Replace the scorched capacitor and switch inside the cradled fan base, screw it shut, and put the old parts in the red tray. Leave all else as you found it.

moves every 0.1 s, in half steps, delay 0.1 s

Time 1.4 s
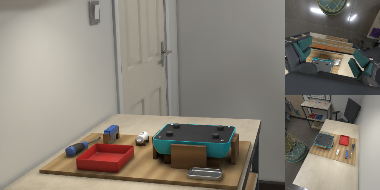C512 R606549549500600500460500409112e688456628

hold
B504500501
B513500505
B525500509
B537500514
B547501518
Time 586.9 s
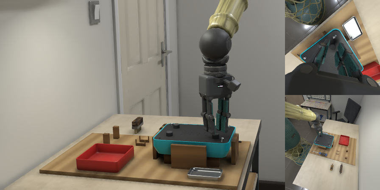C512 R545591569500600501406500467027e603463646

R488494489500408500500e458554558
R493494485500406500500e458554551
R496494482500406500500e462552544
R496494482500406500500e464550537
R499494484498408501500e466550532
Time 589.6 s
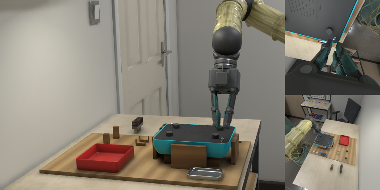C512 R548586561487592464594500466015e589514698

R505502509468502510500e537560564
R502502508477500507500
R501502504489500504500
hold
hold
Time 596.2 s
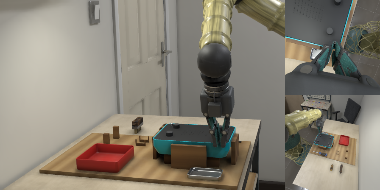C512 R546595555510595529594500467008e569496646

hold
hold
R499502498
R499504498
R500506500
R500506500
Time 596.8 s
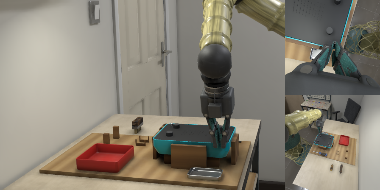C512 R546596555510595529594500467008e569497646

R499506498
R499508498
R500500500
hold
hold
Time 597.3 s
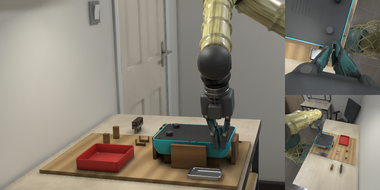C512 R546596555510595529594500467008e569497646

R500500500
hold
hold
R500500500500500500510
R500500500500500500508
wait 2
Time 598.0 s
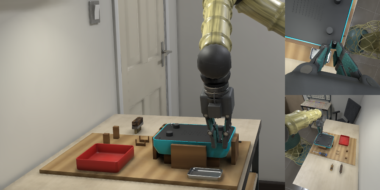C512 R546596555510595529594500467016e569496646

hold
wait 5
R497482499
R493466498
R473466494490500503500e506500519
R451480491481500506500e499518536
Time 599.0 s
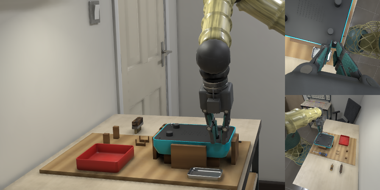C512 R545592555510596528595500467016e570495646

R436492491475498508500e496526539
R434498490475498508500e493530536
R441502487475498508500e493532538
R451510491476498510500e495534537
R472516497483500507500e497528530
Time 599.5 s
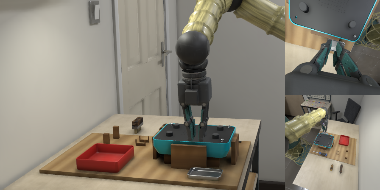C512 R529590552503600506595499469016e569502655

R491518499490500503500e498518520
R501512497
hold
hold
hold
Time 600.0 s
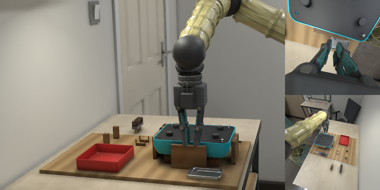C512 R526593552501600500595499469016e568506659

hold
R500512500498500501484
R502526499
R503538501
R502544499e487520498
R502546499e485524499
